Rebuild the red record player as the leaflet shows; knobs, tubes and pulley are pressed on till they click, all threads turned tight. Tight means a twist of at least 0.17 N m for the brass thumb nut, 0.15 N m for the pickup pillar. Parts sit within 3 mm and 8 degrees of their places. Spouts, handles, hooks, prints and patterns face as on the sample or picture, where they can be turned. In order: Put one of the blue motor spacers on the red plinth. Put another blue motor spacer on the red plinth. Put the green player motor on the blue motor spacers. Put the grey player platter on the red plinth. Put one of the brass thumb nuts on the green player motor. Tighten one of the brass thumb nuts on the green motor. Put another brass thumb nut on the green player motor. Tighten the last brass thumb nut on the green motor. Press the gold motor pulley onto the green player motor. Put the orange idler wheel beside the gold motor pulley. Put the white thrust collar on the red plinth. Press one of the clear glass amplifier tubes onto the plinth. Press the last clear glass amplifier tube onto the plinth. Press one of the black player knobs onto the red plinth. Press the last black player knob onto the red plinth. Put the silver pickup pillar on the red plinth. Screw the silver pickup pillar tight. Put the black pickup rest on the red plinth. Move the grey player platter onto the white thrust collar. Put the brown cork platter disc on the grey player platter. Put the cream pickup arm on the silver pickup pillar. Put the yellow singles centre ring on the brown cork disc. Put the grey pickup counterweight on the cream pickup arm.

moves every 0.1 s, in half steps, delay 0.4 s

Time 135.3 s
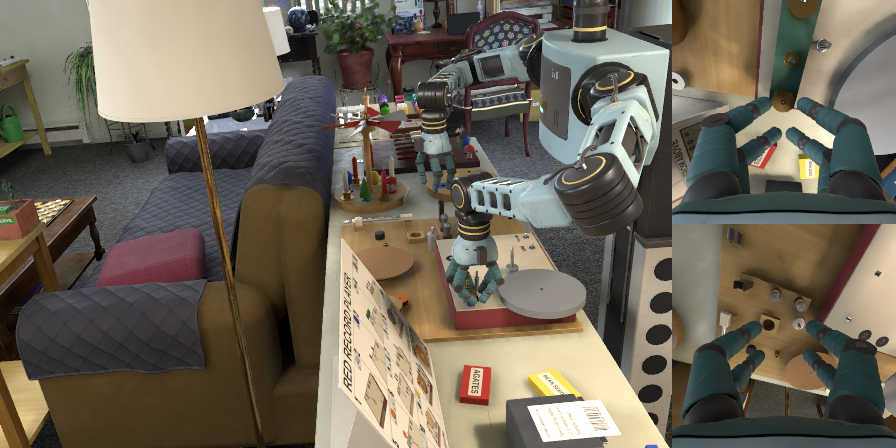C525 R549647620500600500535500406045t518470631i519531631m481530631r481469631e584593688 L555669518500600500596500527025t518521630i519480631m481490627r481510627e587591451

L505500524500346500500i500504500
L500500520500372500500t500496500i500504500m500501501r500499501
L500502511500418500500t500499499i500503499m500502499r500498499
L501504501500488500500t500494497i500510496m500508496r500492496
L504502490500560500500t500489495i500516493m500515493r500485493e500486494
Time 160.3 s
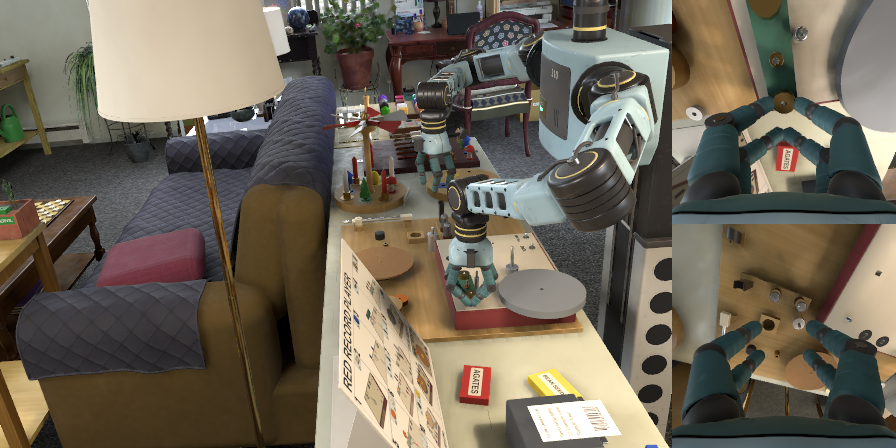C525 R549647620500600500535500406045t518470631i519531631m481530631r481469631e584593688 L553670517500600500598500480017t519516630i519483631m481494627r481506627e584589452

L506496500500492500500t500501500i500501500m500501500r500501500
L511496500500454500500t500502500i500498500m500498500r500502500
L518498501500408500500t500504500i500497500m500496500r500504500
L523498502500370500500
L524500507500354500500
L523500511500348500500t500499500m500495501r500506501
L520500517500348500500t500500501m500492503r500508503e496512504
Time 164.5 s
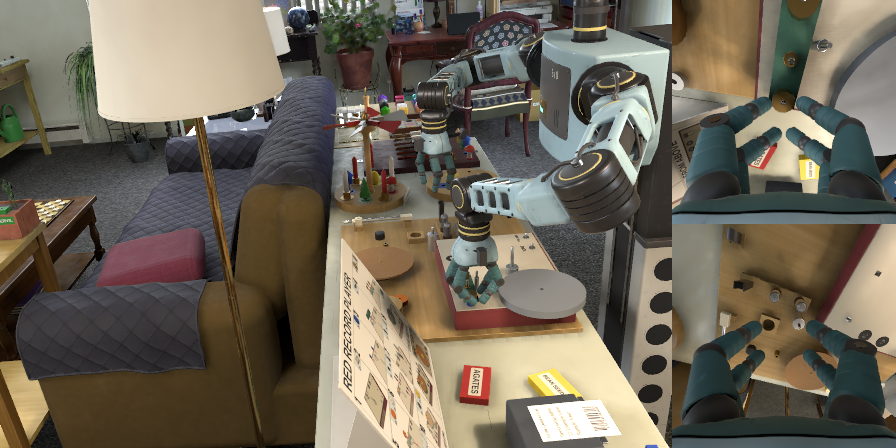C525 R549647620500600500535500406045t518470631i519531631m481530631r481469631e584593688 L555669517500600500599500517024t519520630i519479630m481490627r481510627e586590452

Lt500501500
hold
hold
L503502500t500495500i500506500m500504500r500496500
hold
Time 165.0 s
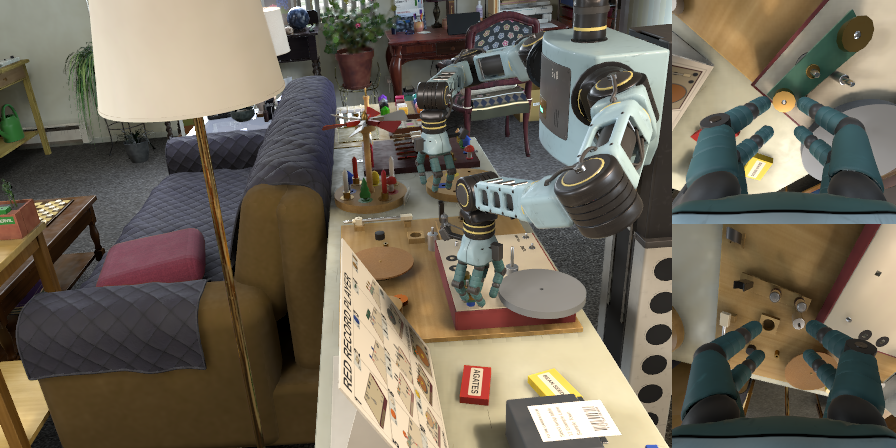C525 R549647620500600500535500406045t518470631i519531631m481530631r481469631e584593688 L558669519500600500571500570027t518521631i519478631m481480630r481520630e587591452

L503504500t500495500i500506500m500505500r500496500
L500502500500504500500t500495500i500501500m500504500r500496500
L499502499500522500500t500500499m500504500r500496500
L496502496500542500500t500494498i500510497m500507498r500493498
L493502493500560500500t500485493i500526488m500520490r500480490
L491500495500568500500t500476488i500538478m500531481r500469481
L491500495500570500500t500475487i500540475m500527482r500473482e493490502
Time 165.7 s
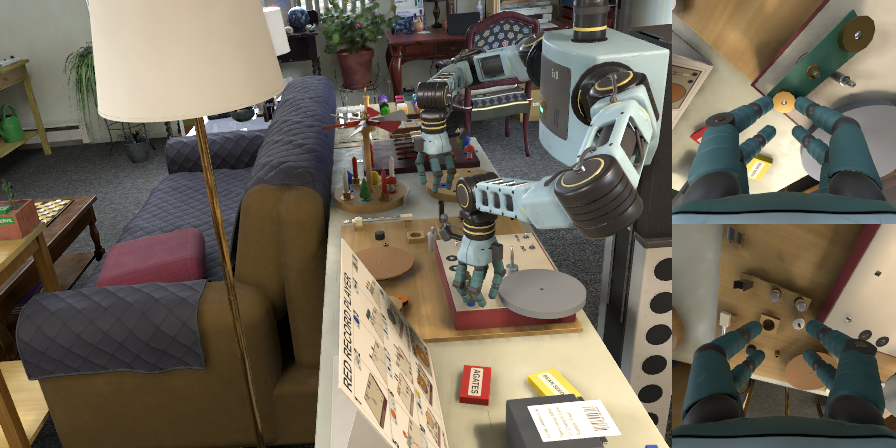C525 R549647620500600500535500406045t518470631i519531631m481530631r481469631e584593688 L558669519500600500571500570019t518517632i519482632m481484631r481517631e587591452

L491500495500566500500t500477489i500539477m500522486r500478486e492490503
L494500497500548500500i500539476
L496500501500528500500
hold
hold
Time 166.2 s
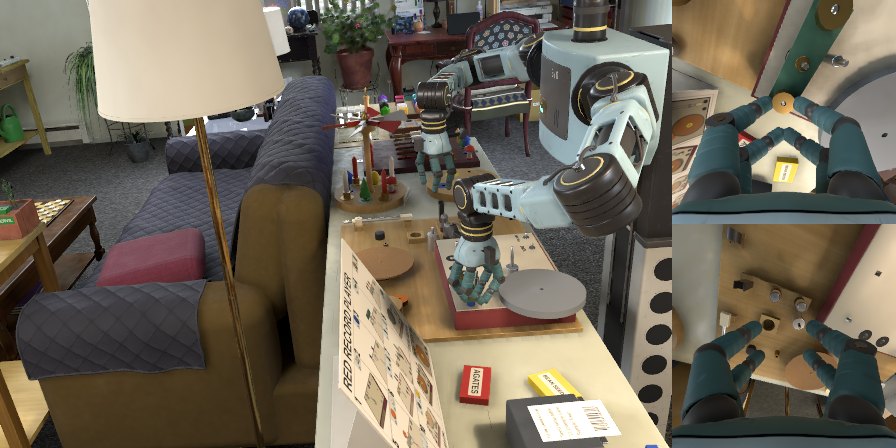C525 R549647620500600500535500406045t518470631i519531631m481530631r481469631e584593688 L556670518500600500592500540018t519516630i519482632m481495627r481505626e586591452

Li500537477m500521486r500479486
hold
L500498506501510499500
L496498504501530499500
L493498504501550499500
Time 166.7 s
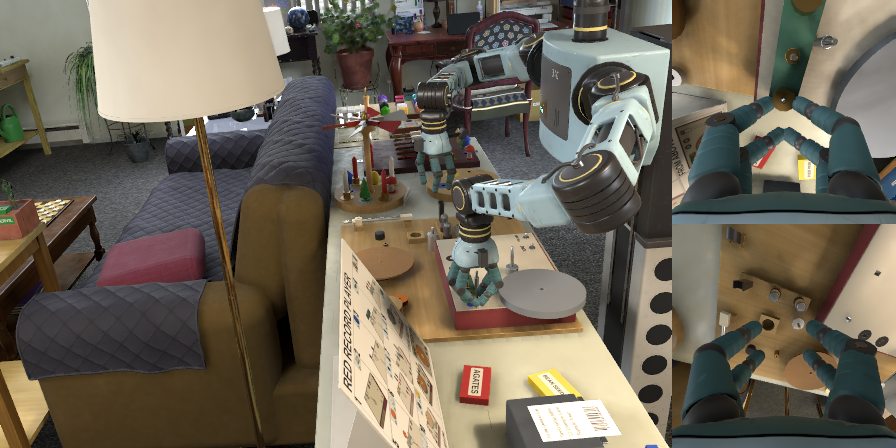C525 R549647620500600500535500406045t518470631i519531631m481530631r481469631e584593688 L555670517500600500598500519016t519515630i519483631m481495627r481505627e586590452

L492498506500562500500
L493498504500554500500
L496498501500536500500
hold
L501498501
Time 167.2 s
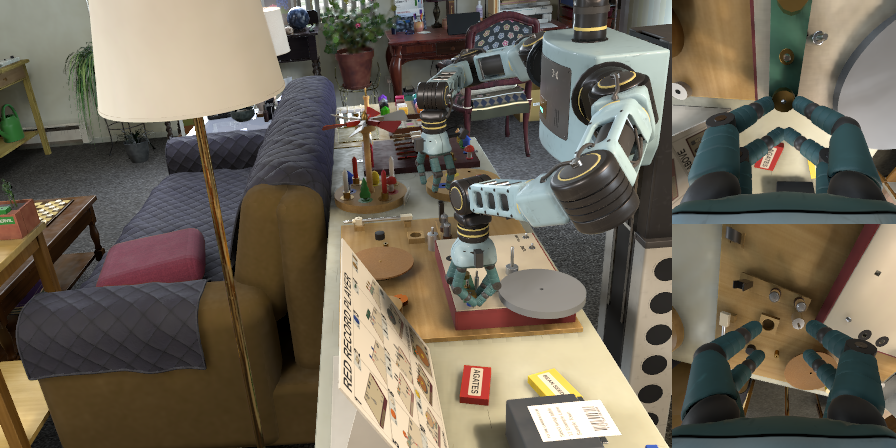C525 R549647620500600500535500406045t518470631i519531631m481530631r481469631e584593688 L554670517500600500600500502016t520515630i519483631m481495627r481505627e585589452

Lt498478489i501537477
Li501537477
Li502537477
Li502537477
Li502537477m500522486r500478486
L503498503i502537477
Li502537477
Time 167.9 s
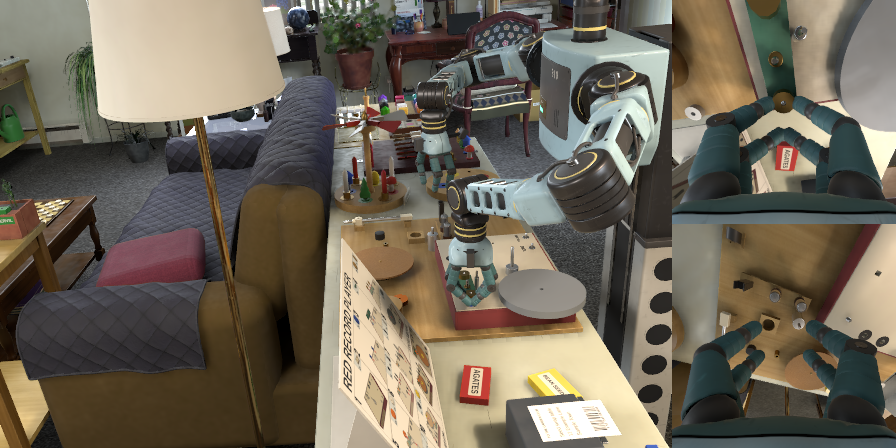C525 R549647620500600500535500406045t518470631i519531631m481530631r481469631e584593688 L553670517500600500599500483016t519515630i519483631m481495627r481505627e584589452

Li502537477
Li502537477
Lt499478490i502537477
Li502537477
R501500501500498500500t500506500i500494500m500494500r500506500 Lt499483493i502529484m500517490r500483490
R492510500500488500500t500504500i500497500m500497500r500503500 Lt500494498i501511496m500506497r500494497
R476522499500474500500t500505499i500492499m500493499r500507499 L503496503t500501500i500499500m500499500r500501500
R455540498500452500500t500505500i500495500m500496500r500504500 Lt500503500i500497500m500497500r500503500
R436556497500434500500t500505500i500495500m500495500r500505500 L501494499500500500500t500505500i500496500m500495500r500505500
R422570497499418501500t500504500i500495500m500496500r500504500 L498486484500492500500t499507500i500495499m500489502r500511502
R414576495499410501500t500504500m500496500r500504500 L498476465501482501500t499504500m500488503r500512503
R411578495499406501500t500501500i500498500m500499500r500501500 L494462434501466501500t499502501i500498500m500489503r500511503
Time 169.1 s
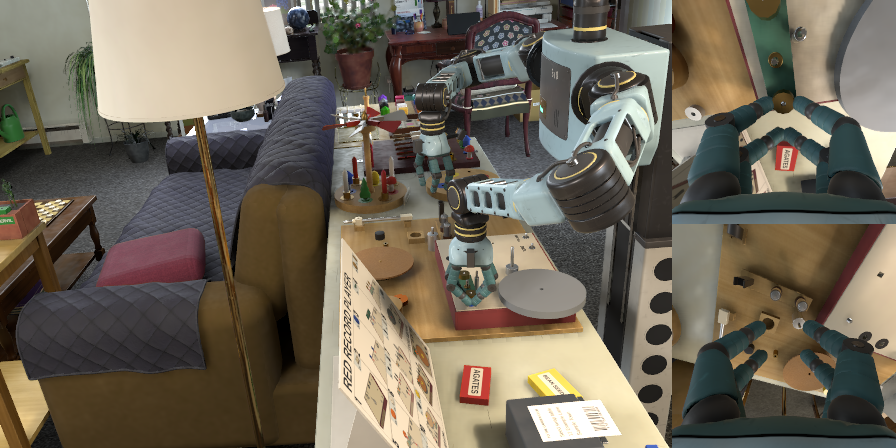C525 R548648620500600500538500407038t518474631i519527631m481527631r481472631e583593688 L553670517500600500599500483017t520516630i519483631m481494627r481506627e584589453

R409578493500406503500t500504499i500494498m500494499r500506499 L493448407500452500500m500493502r500507502
R412576496500408503500t500501500i500499500m500498500r500502500 L491436388500440500500m500495501
R418572496500414503500t500503499i500496499m500496499r500504499 L489428379500434500500m500497501r500502501
R431558497499430504500t500499501i500501501m500501501r500500501 L489428379500434500500r500502501
R449542498499448504500 L489432384497436500500
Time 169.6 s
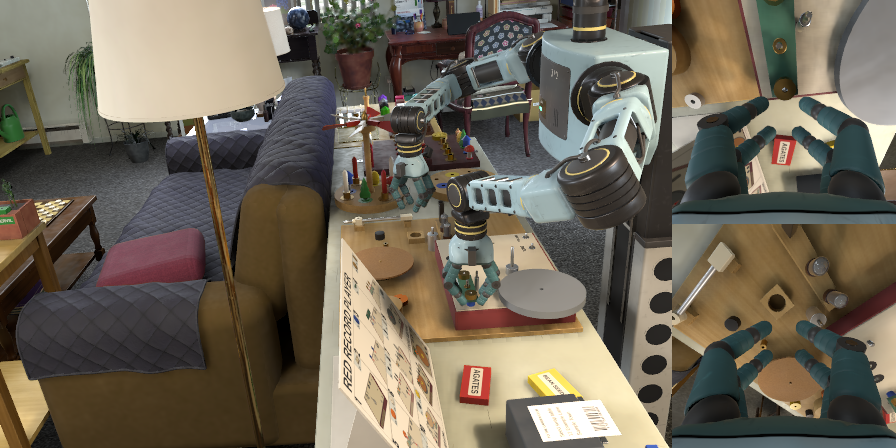C525 R532662619501600500581499442023t518480631i519520631m481521631r481479631e576599681 L553666513500600500600500491030t519523630i519476631m481482630r481519630e589587450

R470522499499468504500 L493446407499448499500
L494460431497462500500
L498476459500478500500
hold
R501500501500500500500
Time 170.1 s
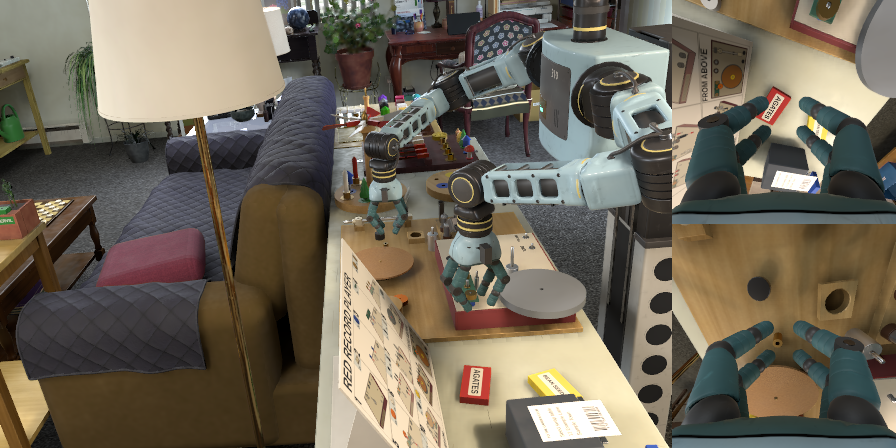C525 R516676618501600500600499493020t518481631i519518631m481518631r481482631e569603671 L550653490500600501594500534031t518523631i519476631m481477631r481523631e609580443

L501498501
hold
hold
hold
hold
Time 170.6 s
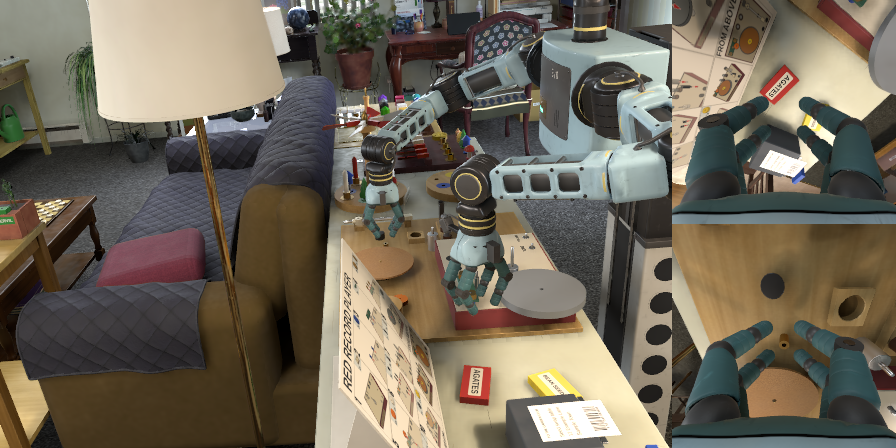C525 R515677618500600500600500500021t518481632i519518631m481519631r481481631e568603670 L549648480500600501587500549031t518523631i519476631m481477631r481523631e615578443

R503500503
R501500504
hold
hold
hold
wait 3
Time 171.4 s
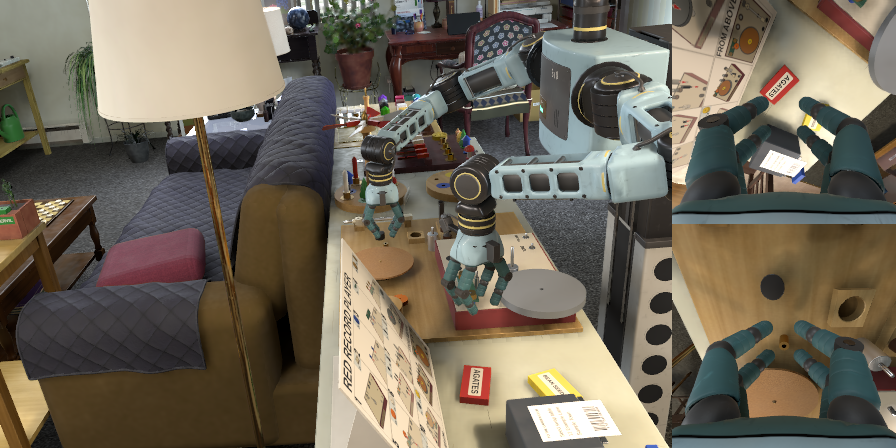C525 R515677619500600500600500500021t518481632i519518631m481519631r481481631e568603670 L549648481500600501587500549031t518523631i519476631m481477631r481523631e615578443

R503512500
R503528497
R503538497
R503538497t500506500i500495500m500494500r500506500
R503528500
Rt500506500i500495500m500494500r500506500
R501506501t500506500i500495500m500494500r500506500
R501502501t500506500i500495500m500499500r500501500
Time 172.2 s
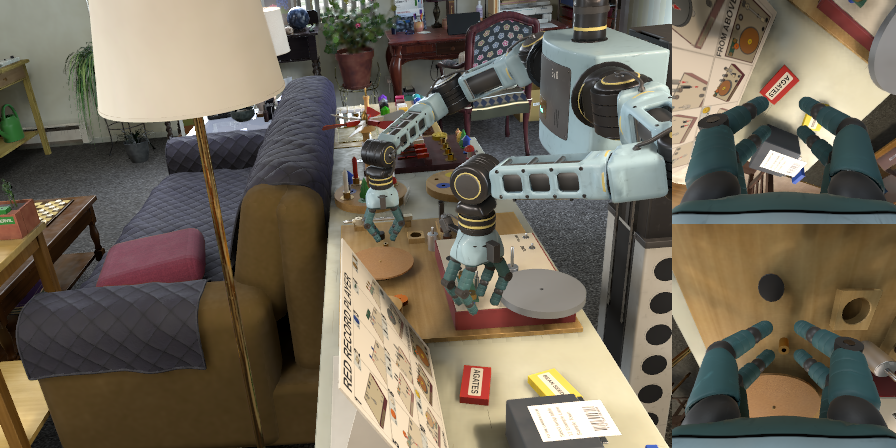C525 R515680618500600500600500500021t518481632i519518631m481519631r481481631e568605669 L549648481500600501587500549031t518523631i519476631m481477631r481523631e615578443

Rt500506499i500495499r500500499
Rt500506499i500495500r500500499
Ri500495500
Rt500502500i500495500
Rt500502499i500496498m500494498r500505498
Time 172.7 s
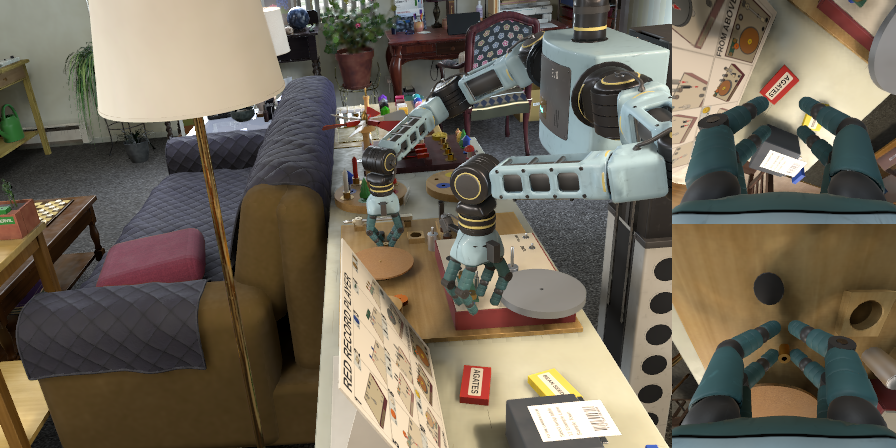C525 R515684618500600500600500500005t518490632i519511631m481514632r481486632e568606668 L549648481500600501587500549031t518523631i519476631m481477631r481523631e615578443

Rt500503498i500496497m500493497r500506498
R504488499t500504498i500495497m500492497r500507498
R506466494500498500500m500493498
R512438473500490500500
R524412443500476500500e479466496
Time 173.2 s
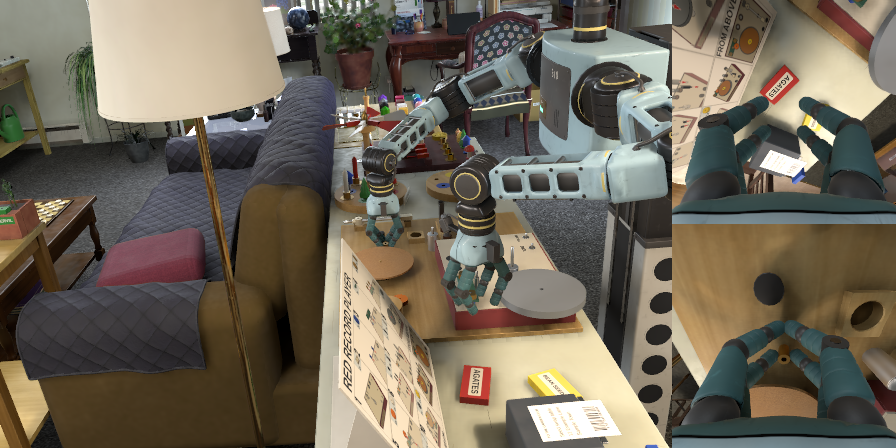C525 R515685618500600500600500500000t518494631i519507632m481514632r481486631e568606668 L549648481500600501587500549031t518523631i519476631m481477631r481523631e615578443

R539408407500460500500e468470478
R553416379500448500500
R561434359500440500500t500503499i500496498
R565450349500436500500
R565462346500436500500t500502499
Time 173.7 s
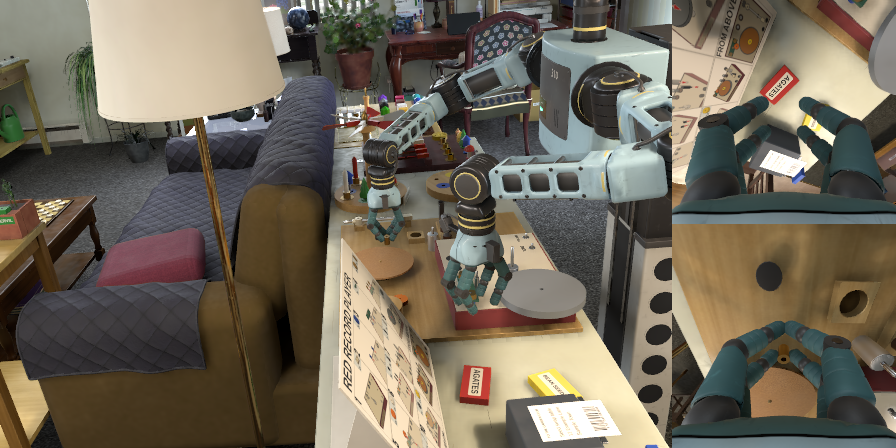C525 R516677615500600500600500505000t518495631i519507631m481513631r481487631e567604669 L549648481500600501587500549031t518523631i519476631m481477631r481523631e615578443

R566472345499434499500
R566478347499436499500
R565484352499436499500
R562486357500440500500
R560490363499442501500
